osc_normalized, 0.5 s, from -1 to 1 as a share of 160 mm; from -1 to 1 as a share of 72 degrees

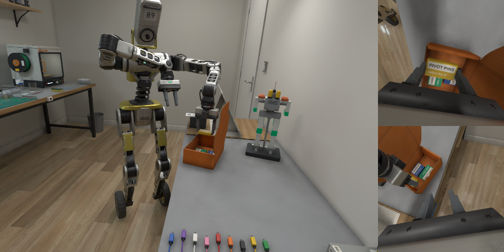R 434 35 233, 53 0 -85, 0 -100 0, 37. L 548 178 109, 0 0 -100, 72 69 0, 69. Base. Camera 1433 -382 488, -84 44 -33, 44 89 6

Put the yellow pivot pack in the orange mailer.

[0.000, 0.000, 0.000, 0.000, 0.000, 0.000, 0.32, 0.083, 0.082, -0.324, 0.000, 0.000, 0.000, -0.08, 0.000, 0.000, 0.000]
